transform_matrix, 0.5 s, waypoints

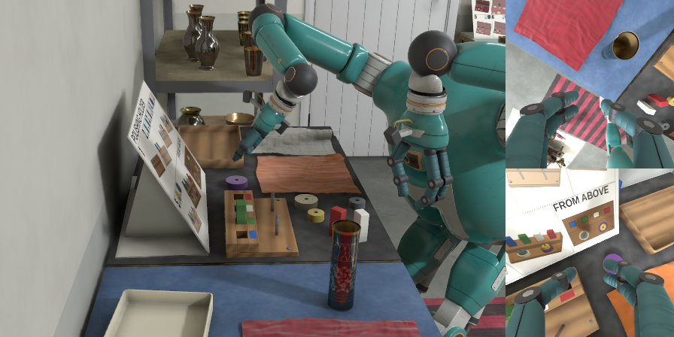R 522 -213 127, 35 -48 -81, -79 -62 3, 40, tips 0 -29 146, 12 28 147, -12 28 147. L 518 320 225, 0 0 -100, 0 -100 0, 31, tips 0 25 145, 12 -24 147, -12 -24 147. Base. Camera 1267 964 661, -51 -77 -38, -84 55 1
right matrix: 0.509 -0.787 0.347 0.522 -0.627 -0.616 -0.477 -0.213 0.589 0.025 -0.807 0.127; gripper: 0.040; thumb: 0.000 -0.029 0.146; index: 0.012 0.028 0.147; middle: -0.012 0.028 0.147
left matrix: 1.000 0.000 0.001 0.518 0.000 -1.000 -0.002 0.320 0.001 0.002 -1.000 0.225; gripper: 0.031; thumb: 0.000 0.025 0.145; index: 0.012 -0.024 0.147; middle: -0.012 -0.024 0.147
base: 0.000 0.000 0.000

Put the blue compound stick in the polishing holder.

right matrix: 0.222 -0.964 0.143 0.463 -0.931 -0.253 -0.263 -0.363 0.290 -0.075 -0.954 0.116; thumb: 0.000 -0.030 0.146; middle: -0.012 0.029 0.147
left matrix: 1.000 0.000 0.000 0.518 0.000 -1.000 0.000 0.320 0.000 0.000 -1.000 0.225; gripper: 0.032; thumb: 0.000 0.025 0.146
